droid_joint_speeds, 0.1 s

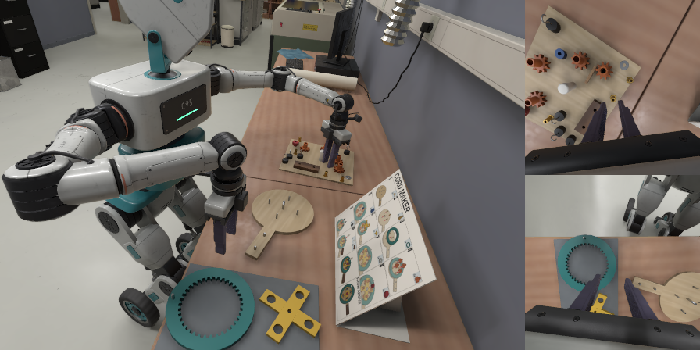R joints 109 50 -101 110 -77 89 -130, 424 -217 164, -1 0 -100, -17 99 1, 56. L joints 83 58 -84 77 -94 89 -109, 521 413 78, 0 0 -100, 79 -62 0, 27. Torso joints 247. Base. Camera 690 -639 730, -32 74 -59, 89 45 8

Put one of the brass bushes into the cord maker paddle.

[-0.45, 0.01, -0.19, 0.06, -0.46, -0.41, 0.07, 0.56, -0.10, -0.03, -0.02, -0.04, -0.03, -0.11, -0.01, 0.79, 0.000, 0.000, 0.000, 0.00]
